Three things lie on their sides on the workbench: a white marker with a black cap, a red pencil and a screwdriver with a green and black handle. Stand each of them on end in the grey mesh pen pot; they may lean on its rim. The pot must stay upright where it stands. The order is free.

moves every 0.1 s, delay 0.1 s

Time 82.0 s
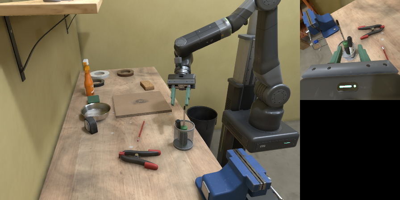C526 R526601440485564425404510527045e609504481

hold
hold
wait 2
R493504500507499499500
R484508500514498498500
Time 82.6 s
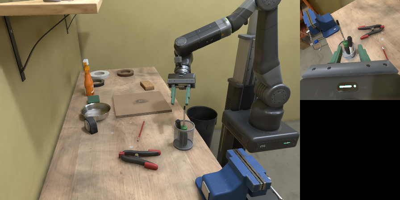C526 R526601440485564425404510527045e609504481

R479509500517498498500
R480508501517498498500
R481508501517498498500
R480509501517498497500
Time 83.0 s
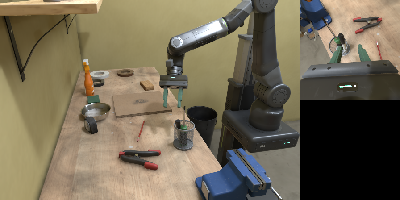C526 R518604440490580441404507525045e603507477

R480508501517498498500
R480508501517498498500
R480509501518498498500
R480510501518498498500
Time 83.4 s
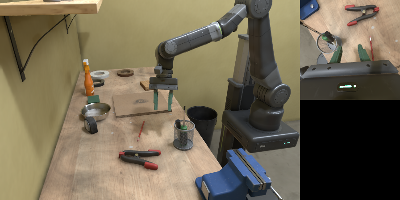C526 R508608441495593464403504524045e594511470

R481509502517498498500
R482509503516498498500
R482510502517498498500
R481510502517498498500
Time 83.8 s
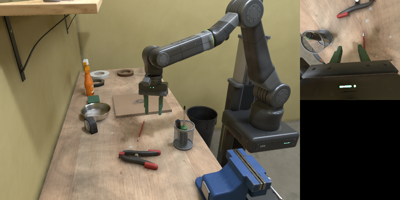C526 R499613442500599489402502521045e584518462

R482511502517498498500
R483511503517498498500
R484512502517497497500
R485514503517497497500
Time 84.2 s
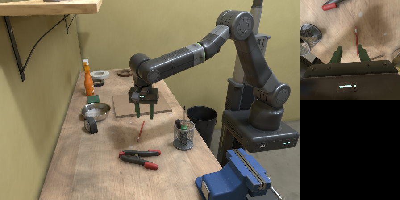C526 R492617443503599513402500519045e574529454

R488516503516498498500
R493516503514498499500
R497510502509499499500
hold
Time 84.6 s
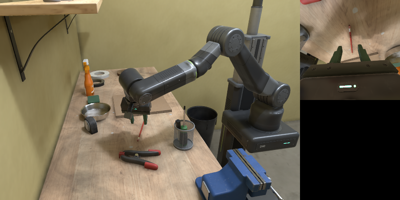C526 R485624444506593537401500515045e566541446

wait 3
R501499500
hold
R501499501
hold
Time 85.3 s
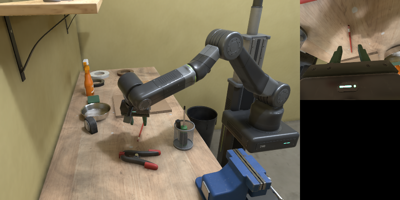C526 R485625444506591542401500515045e565542445

R501499501
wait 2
R501509500500500500496
R501519500500500500492
R501523500
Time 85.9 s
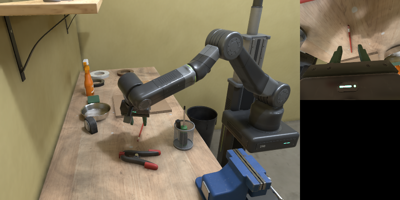C526 R485627444506591542401500515045e564543445

R501522500500499500489
R501519500
R501517500500500501500
R502514501
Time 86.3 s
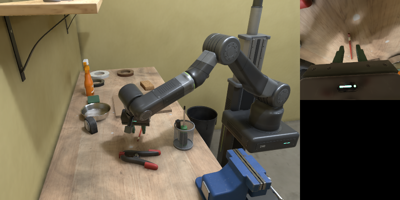C526 R485636444506591542401501514034e562546444

R501510501
R501504500
R501500500500500500497
R501499500
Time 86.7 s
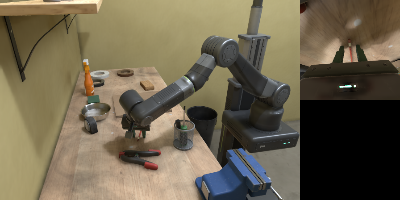C526 R485641444506591542401500514034e561548443

hold
R501499501500500500469
hold
R501499500
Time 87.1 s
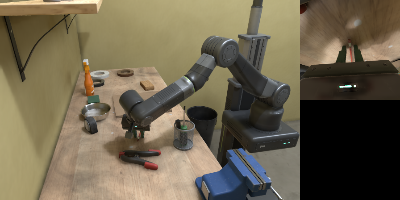C526 R485641444506591542401500514010e561548443

hold
hold
hold
R501488500499500500500
R502475500497500501500
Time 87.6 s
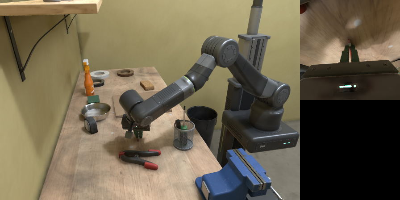C526 R485641444506591542401500514006e561548443

R503467499491501503500
R504465497485501503500
R505463496482501503500
R507463495482501504500
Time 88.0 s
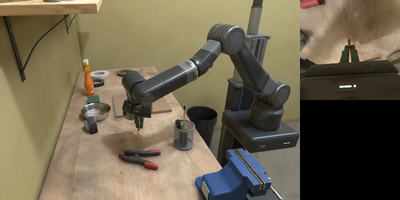C526 R486627443503596526401499515006e567538448

R510463495482501504500
R512463495482501504500
R514465495482501504500
R518466495482501504500
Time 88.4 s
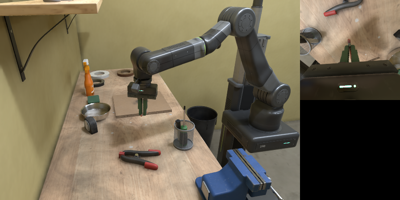C526 R490610441497600499402497517006e577525458

R521467495483501504500
R523468495483501504500
R526471495482501504500
R529474495482501504500
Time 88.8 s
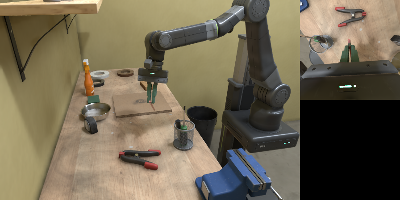C526 R499596439490596473402496520006e591513467

R531477495482501504500
R533479495482501504500
R534480495483501503500
R535481495483500503500
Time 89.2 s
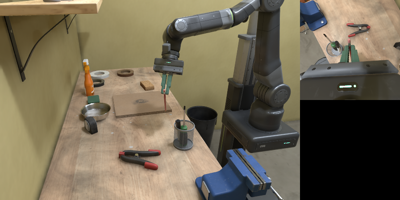C526 R513587437483584448403495523006e608505475

R535482494482500504500
R535483493482501504500
R534485491483501504500
R532489488484501504500
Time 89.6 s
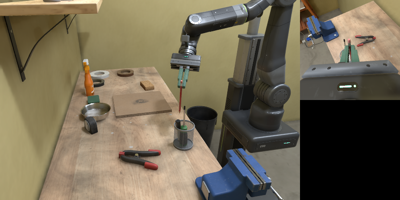C526 R528579434478565428404496526006e625501481

R522497486488500502500
R512504486493500501500
R505505490496500501500
hold
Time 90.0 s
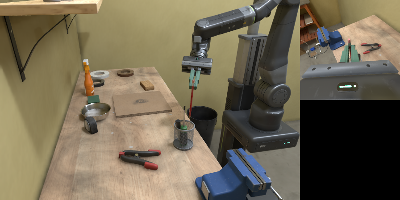C526 R536578428475552419404497527006e632500482

hold
hold
R502514498502500500500
R503529496504500500500
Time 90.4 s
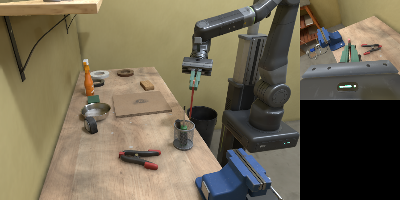C526 R536579428475552418404497527006e632500482

R502535495504500500500
R502535495504500500500
R503532496504500500500
R503529496504500500500
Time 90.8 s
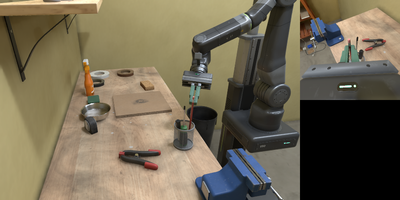C526 R537593426475556421404495527006e625501480

R502524497503500500500
R502520497503500500500
R502516498
R502511499
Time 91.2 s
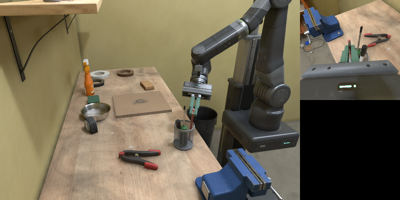C526 R537605424475560424404494527006e618502478

R502506499501501500500
hold
hold
hold
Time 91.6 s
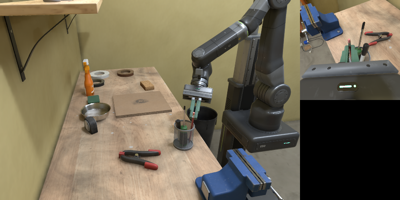C526 R538608424475561425404494527006e616503477

R501499500500500500516
hold
hold
hold
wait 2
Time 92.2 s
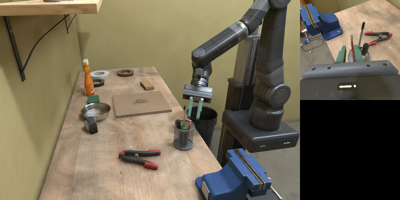C526 R538608424475561425404494527022e616502478

R502496503
R504488509
R506480515500500500515
R508474519
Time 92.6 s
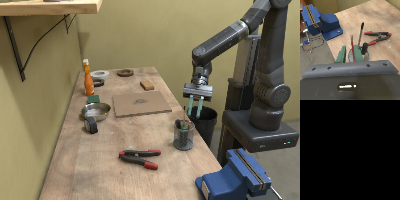C526 R538605426475561425404494527022e619502479

R508470522500500500540
R509467524500500500540
R509469523500500500540
R508473520500499500534
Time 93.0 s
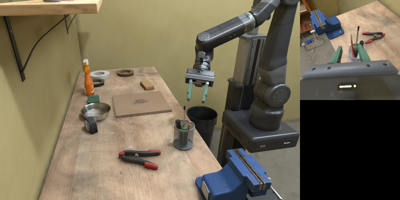C526 R541592436475561425404494527056e632500483

R505481514
hold
R501499500
hold
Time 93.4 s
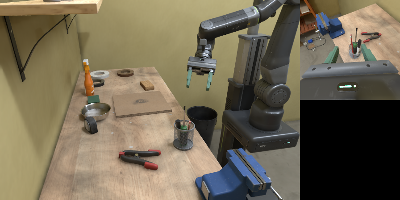C526 R543584442475561425404494527077e639499484

hold
hold
hold
hold
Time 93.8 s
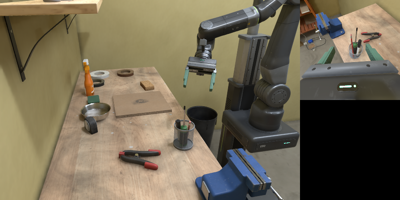C526 R543584442475561425404494527090e638499484

hold
R501500499
hold
hold
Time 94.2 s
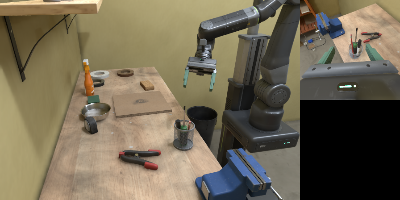C526 R543584442475561425404494527090e638499484

hold
hold
hold
hold
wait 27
done
